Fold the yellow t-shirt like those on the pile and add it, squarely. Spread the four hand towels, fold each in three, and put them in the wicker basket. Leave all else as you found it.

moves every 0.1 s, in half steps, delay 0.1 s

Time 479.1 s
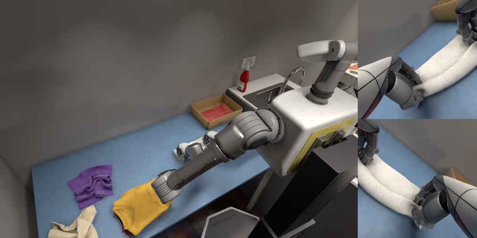C541 R565768490495600507442491581009t518543630i524566633m507570634r489570631e659687498 L526768465496600508546509412013t517459631i524432633m507428634r489429632e502692364

R500502502t499500501i500498500m500498500r500496500 L501502504t499494498
R498502502t499502500i500498500m500497500 L498502502t500492498i499506499m500505499
R499504504t500506498i500496499m500497499r500497500 L498502502t500487495i500509497m500506498r500503500
Rt500507498i500496499m500497499 L498502502t501486495i500509497
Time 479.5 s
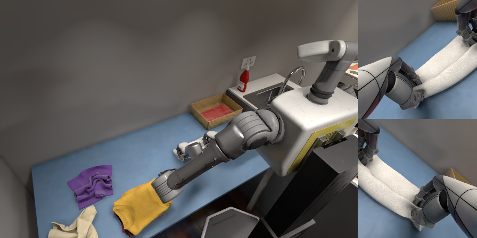C541 R565768490495600507442492581009t517541632i524565634m507568634r489566631e659687498 L525768466496600508546509412012t517459631i524433634m506430634r489432632e502692364

R501502504t501514495i499492498m499495499r500498500 L498504502t501485494i499510497m500506498
R499502504t501515495i499492498 L499504504t501485494
R499504504t501515494i499491497m500495499 Lt501484494r500501499
Rt501515495i499490497m500495499r500498500 L498502502t501484494i499510497m500506498r500501499
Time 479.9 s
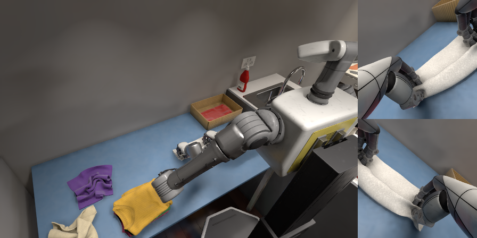C541 R564768491495600507442491581004t518544631i524563634m506565634r489564631e658687498 L525768467496600508546509412010t517459631i524434634m507431634r489434632e502692365

R501504504t501515494 L498502502t501484494
R499504504t501515494r500498500 L499502504t501484494r500502500
R499504504t501516493i498489496m500494498r500498500 L499502504t501484494m500506499
R501502504t501516493r500498500 L499504504t501484494
